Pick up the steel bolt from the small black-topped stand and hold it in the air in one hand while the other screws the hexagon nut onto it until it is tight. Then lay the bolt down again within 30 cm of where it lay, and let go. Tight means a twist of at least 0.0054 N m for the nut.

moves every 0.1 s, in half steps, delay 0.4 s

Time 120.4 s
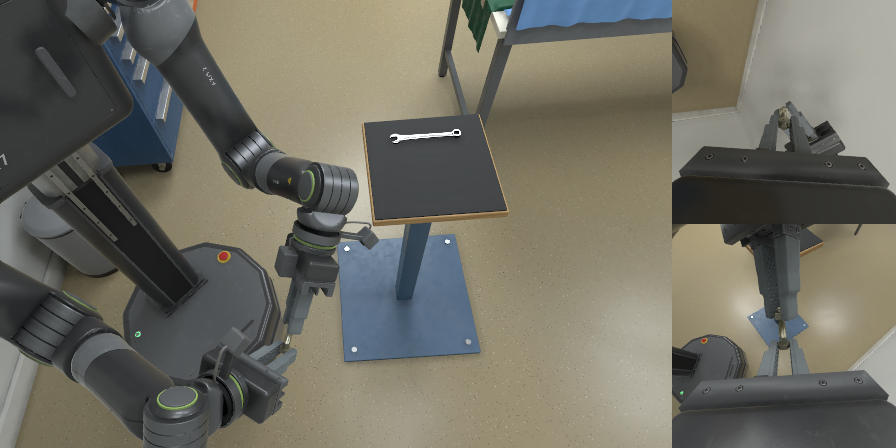C559 R471669296542571556586489450016e388652302 L474661302470569434528441425016e449661385

L498498501467578425500
L498500501467578425500
L498500501465580426500
L498500501465578426500
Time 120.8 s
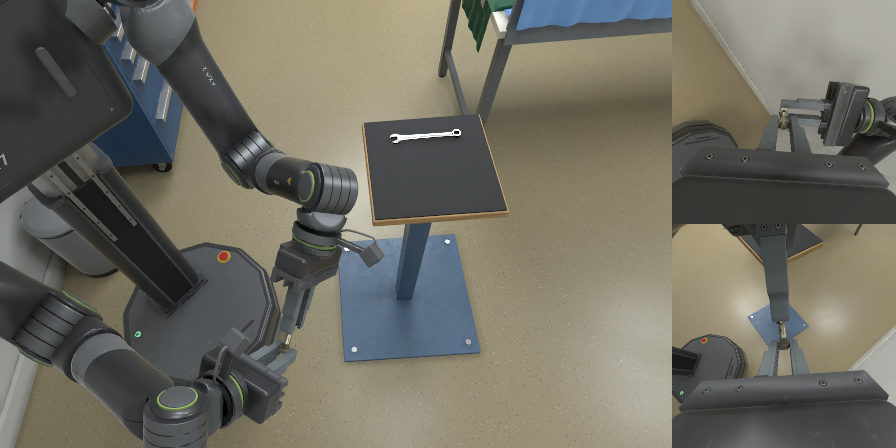C559 R471669296542571556586489450016e388652302 L474661302470569434448430450016e449661385

L498500501467578425500
L496500502467578425500
L498500501467578425500
L498500501467578425500
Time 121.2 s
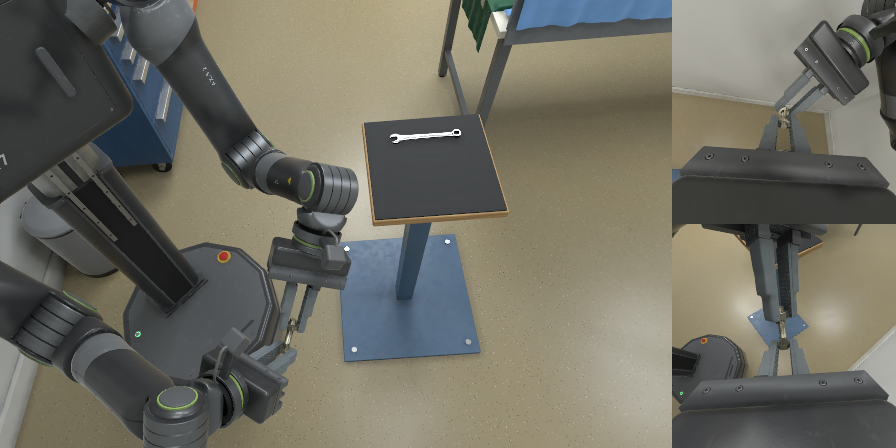C559 R471669296542571556586489450016e388652302 L474661302470569434405470512016e449661385

L498500501465578426500
L498500501465578426500
L498498501467578425500
L498498501467578425500
